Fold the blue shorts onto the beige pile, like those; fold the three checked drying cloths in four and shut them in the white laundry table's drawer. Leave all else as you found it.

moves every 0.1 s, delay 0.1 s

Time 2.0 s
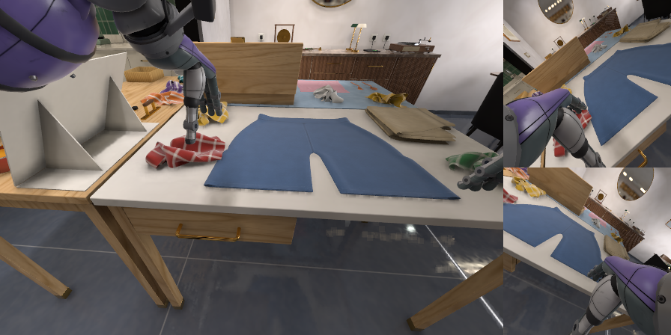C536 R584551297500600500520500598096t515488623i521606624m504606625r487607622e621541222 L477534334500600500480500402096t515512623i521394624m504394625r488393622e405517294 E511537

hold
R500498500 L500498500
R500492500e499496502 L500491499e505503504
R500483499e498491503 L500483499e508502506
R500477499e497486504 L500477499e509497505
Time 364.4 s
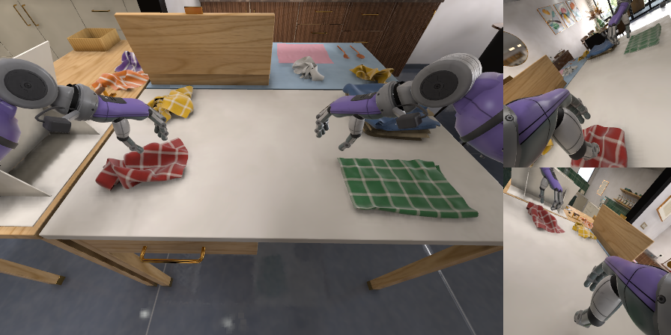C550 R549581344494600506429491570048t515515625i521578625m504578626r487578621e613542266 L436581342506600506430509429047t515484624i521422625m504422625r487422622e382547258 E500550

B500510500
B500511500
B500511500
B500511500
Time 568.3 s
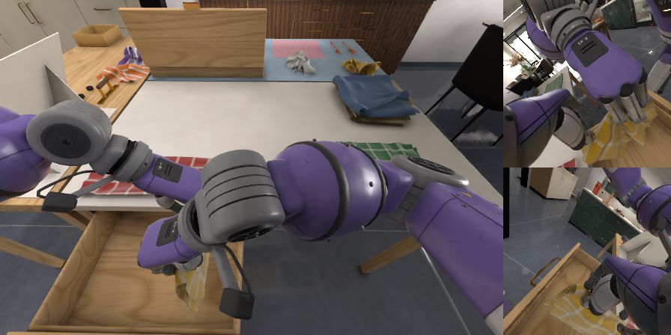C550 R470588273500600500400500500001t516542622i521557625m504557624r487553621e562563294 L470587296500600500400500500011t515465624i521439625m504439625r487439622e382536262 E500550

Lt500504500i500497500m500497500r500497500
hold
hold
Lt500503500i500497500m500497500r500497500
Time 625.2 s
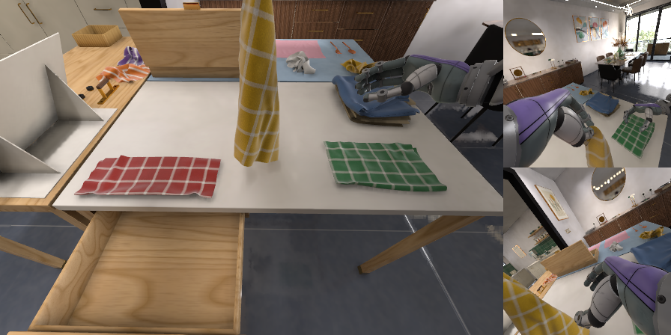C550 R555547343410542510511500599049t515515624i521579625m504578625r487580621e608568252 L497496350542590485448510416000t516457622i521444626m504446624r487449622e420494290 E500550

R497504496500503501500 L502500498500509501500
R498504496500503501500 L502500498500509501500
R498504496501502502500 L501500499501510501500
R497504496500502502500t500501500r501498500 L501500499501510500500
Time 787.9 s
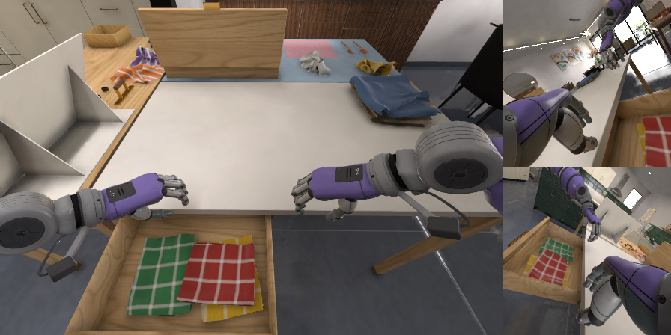C550 R533589299494600502406494535043t514518624i521576625m504576625r488576622e620535253 L455596305531591529429542444027t515474625i521433625m504432625r488432622e376552224 E500550

R525494517503512505500t501497500i500503500m500503500r500503500 L481500499505486494500
R525495517503512505500 L481502499505485494500
R524497516503512505500 L482502499506485495500
R523498514503513505500 L484501499506485495500
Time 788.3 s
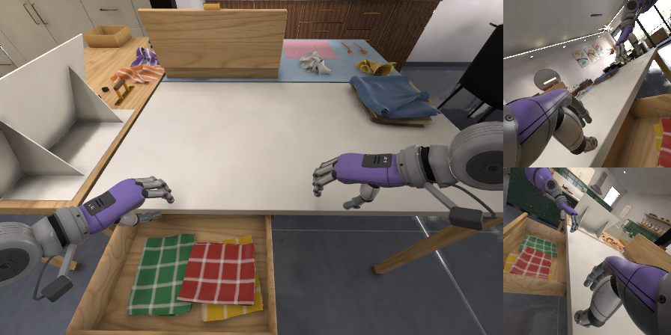C549 R543587307488599507414486549048t515516624i521579625m504579625r488579622e623532243 L447597306532585541445552434027t515474625i521432625m504432625r488432622e379556210 E500550

R522500513504513505500t500497500i500502500m500503500r500503500 L486501498506485496500
R521500512504512505500t500496500i500503500 L487501497506485496500
R522501512504512504500t500497500 L487502495507485496500
R521500512504512504500t500497500i500503500m500503500r500503500 L488502494507485496500
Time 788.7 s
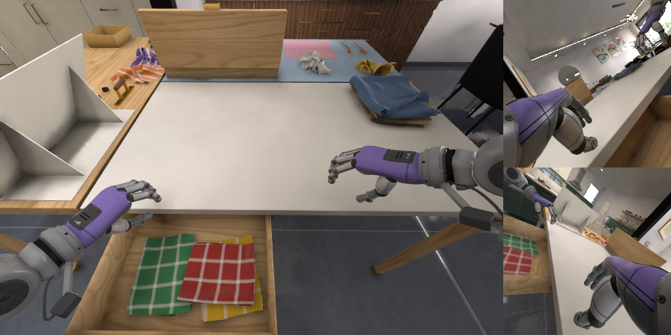C549 R553587313482597516427476564055t515512624i521581625m504582625r488582622e625530234 L440597305526578557466562430027t515474625i521432625m504432625r488432622e394570192 E500550

R520500511505513504500 L489503493507485497500
R520501510505513504500t500498500 L490503493507485498500
R520501510505513504500t500497500i500502500m500502500r500502500 L491504492507486498500
R519501509505513504500t500497500i500503500m500503500r500503500 L492504491507486498500
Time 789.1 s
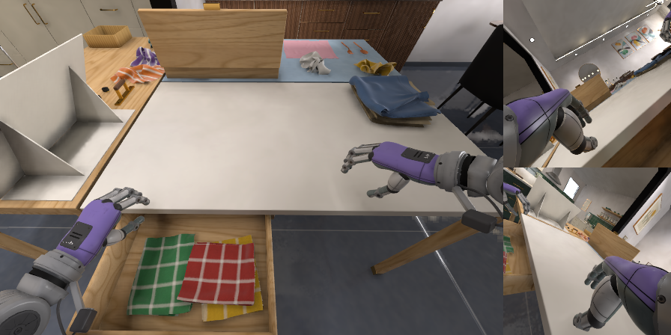C549 R560587317480595524440469574058t515510624i521583625m504584625r488584622e625528230 L436598303517572567481569431027t515474625i521432625m504432625r488432622e407576182 E500550

R518501508505513504500t500497500i500503500 L493504490507485498500
R515500506505512503500 L495503491507487499500
R513500505505510502500t500498500i500502500m500502500r500502500 L496503492506489500500
R509499504504508502500t500498500 L497503494504492500500
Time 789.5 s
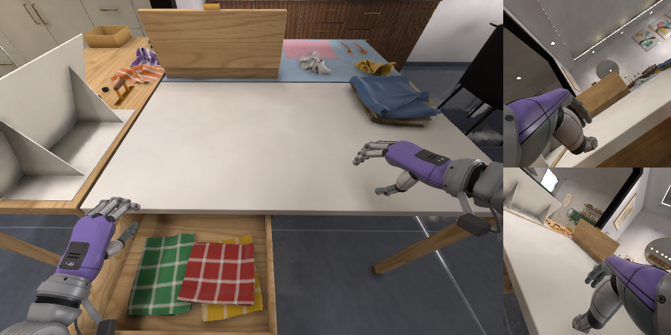C549 R567587321481592534455461580064t515507624i521586625m504586625r488587622e625527227 L433599299505564576496576436027t515474625i521432625m504432625r488432622e424580174 E500550

R506500503503505501500 L498502496503494500500
R503500502501503501500
hold
hold
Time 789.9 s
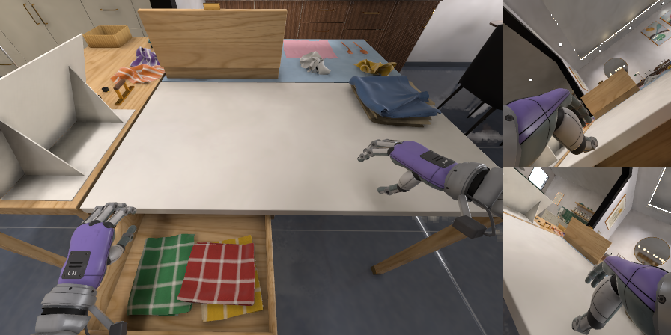C549 R569587322481590538461457582067t515506624i521587625m503588625r488588622e625528225 L432599298499562579500579438027t515474625i521432625m504432625r488432622e431580172 E500550

hold
B495499500
B484495500
R501499498 B469489501
B455484502
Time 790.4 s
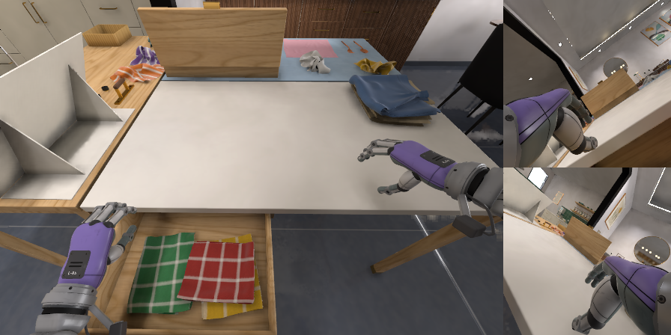C550 R569587322481591538461458582067t515506624i521587625m503588625r488588622e625528224 L432600298500562578500578438027t515474625i521432625m504432625r488432622e431580171 E500550

B446481502
B445481501
B451483501
B464487501
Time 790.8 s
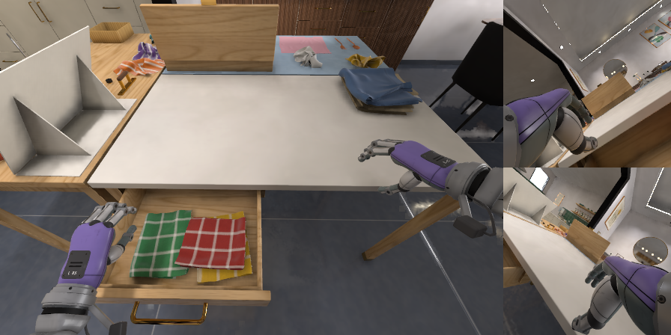C549 R569587322481590538461457582067t515506624i521587625m503588625r488588622e625528225 L432599298499562579500579438027t515474625i521432625m504432625r488432622e430580172 E500550

B479493501
hold
hold
hold
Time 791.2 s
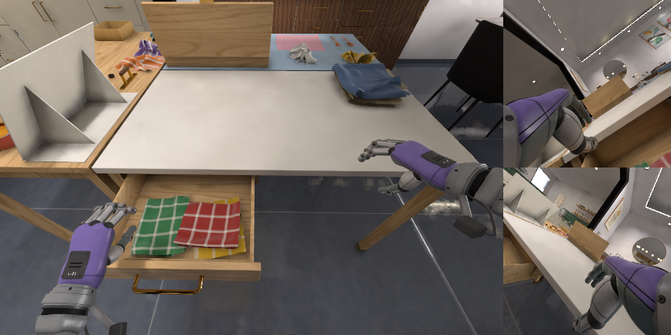C549 R569587322481590538461457582067t515506624i521587625m503588625r488588622e625528225 L432599298499562579500579438027t515474625i521432625m504432625r488432622e430580172 E500550

hold
hold
hold
hold
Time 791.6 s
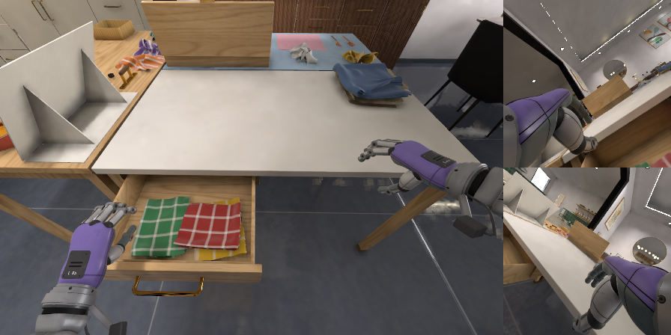C549 R569587322481590538461457582067t515506624i521587625m503588625r488588622e625528225 L432599298499562579500579438027t515474625i521432625m504432625r488432622e431580172 E500550

L500500496
L501501490
L502502484501500500500
L502504479
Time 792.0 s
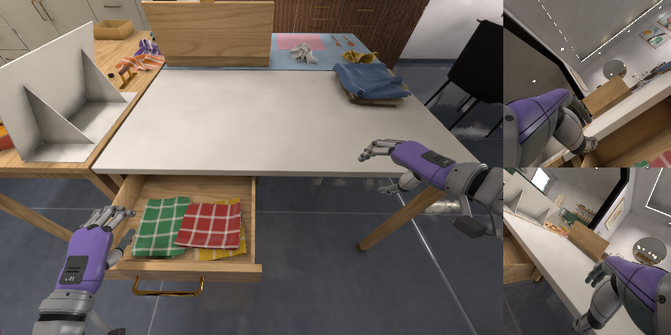C549 R569587322481591538461457582067t515506624i521587625m503588625r488588622e625528225 L432600295499562579500579438027t515474625i521432625m504432625r488432622e430578170 E500550

L503506474501500500500
L505507471502500500500
L506509470502501500500
L507511470502501500500
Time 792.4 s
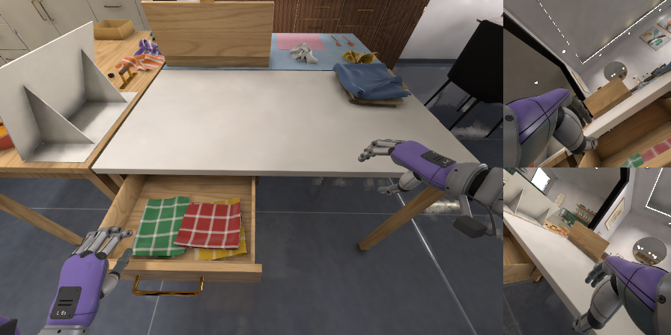C550 R569587322481591538461458582067t515506624i521587625m503588625r488588622e625528225 L434602284499560580500580440027t515474625i521432625m504432625r488432622e425568164 E500550

L508512472502500500500
L509513472502500500500
L510515473502500500500
L511517475502500500500
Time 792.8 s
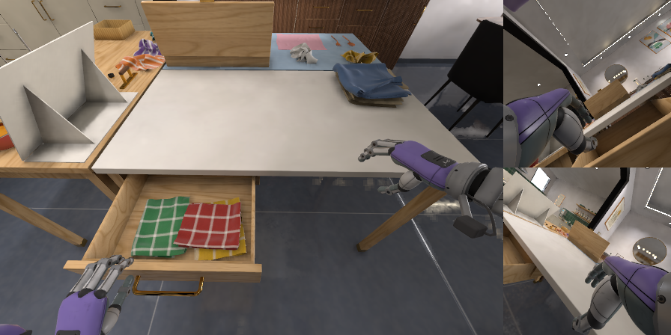C549 R569587322481591538461458582067t515506624i521587625m503588625r488588622e625528225 L437607272500557582500582443027t515474625i521432625m504432625r488432622e421559160 E500550

L513520477502500500500
L513522480502500500500
L513524485503500499500
L514527488504500499500
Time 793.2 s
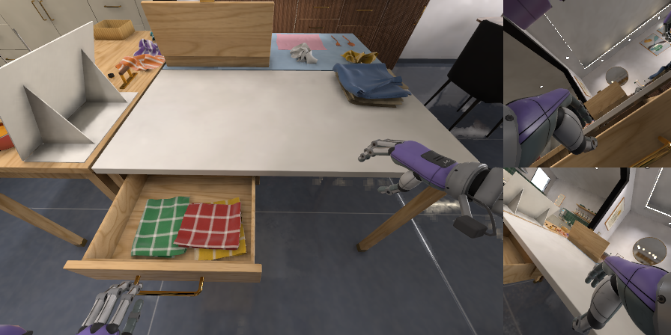C549 R569587322481591538461458582067t515506624i521587625m503588625r488588622e625528225 L442615263499555584500584445027t515474625i521432625m504432625r488432622e423558159 E500550

L514529491505501500500
L513528494504501500500
L511526500503500500500
L508522504502500500500
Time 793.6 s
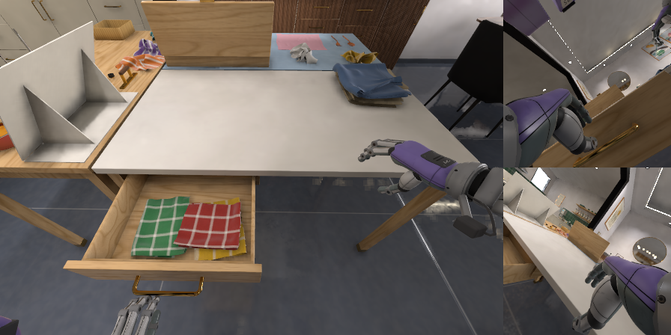C550 R569587322481591538461458582067t515506624i521587625m503588625r488588622e625528225 L448626260500549587500587451027t515474625i521432625m504432625r488432622e427567163 E500550

L505517506
L503512506500500500500
L501508508500500500500
L501506509
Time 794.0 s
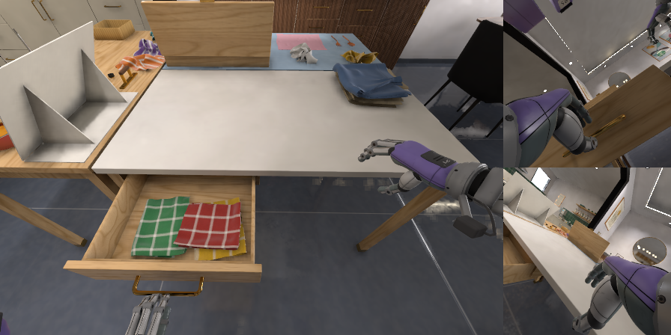C550 R569587322481591538461458582067t515506624i521587625m503588625r488588622e625528225 L450633263500547588500588453027t515474625i521432625m504432625r488432622e430574167 E500550

L500505509
L500505509
L500505510
L500505510
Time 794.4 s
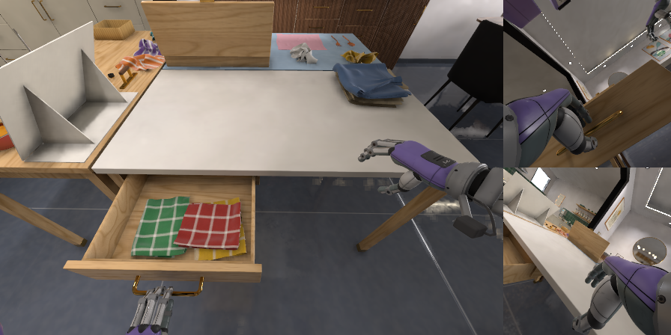C550 R569587322481591538461458582067t515506624i521587625m503588625r488588622e625528225 L450635266500547588500588453027t515474625i521432625m504432625r488432622e430577169 E500550

L500505509
L500505508
L500503506
hold
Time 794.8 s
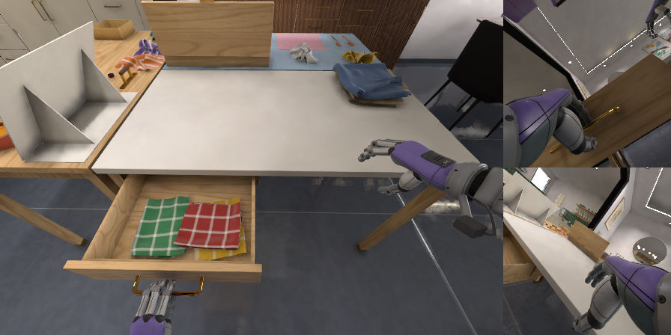C550 R569587322481591538461458582067t515506624i521587625m503588625r488588622e625528225 L450637270500547588500588453027t515474625i521432625m504432625r488432622e431580172 E500550

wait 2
Lt500498499r500502500
Lt500492499i500503500m500501500
Lt500498500i500502500m500502500
Lt500496500m500501500
Lt501490497i500506498m500504499
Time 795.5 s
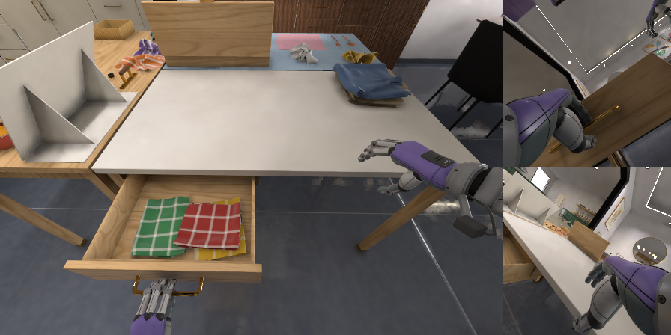C550 R569587322481591538461458582067t515506624i521587625m503588625r488588622e625528225 L450637270500547588500588453021t515470624i521434625m504433625r488434622e431581172 E500550

Lt500502500i500501500m500501500
Lt500503500r500503500
Lt500499500i500500501m500500501
Lt500501501i500500501m500501501
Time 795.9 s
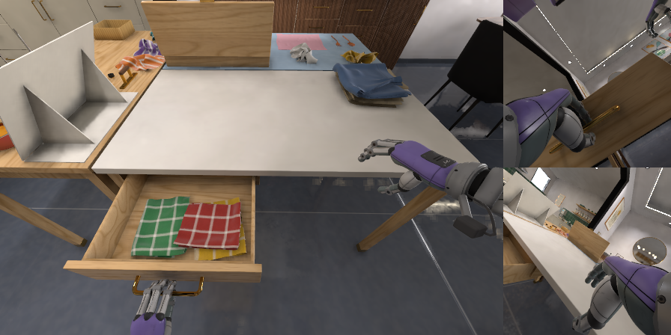C550 R569587322481591538461458582067t515506624i521587625m503588625r488588622e625528225 L450637270500547588500588453018t515468623i521436625m504435625r488434622e431581172 E500550

Lt500496499i500503499m500502499
Lt501488496i499509497m500505498
Lt500501501i500501500m500502500
Lr500503500
